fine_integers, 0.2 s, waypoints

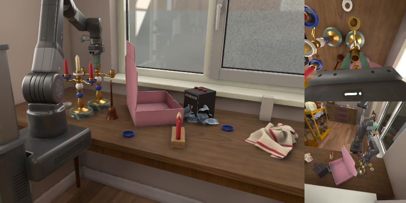R 570 125 1112, 0 0 -100, 98 18 0, 27. Base. Camera -624 -757 1373, 87 39 -31, 41 -91 2
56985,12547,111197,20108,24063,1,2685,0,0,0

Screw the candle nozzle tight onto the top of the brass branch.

57091,12594,111123,20258,23936,-3,4685,5,46,1
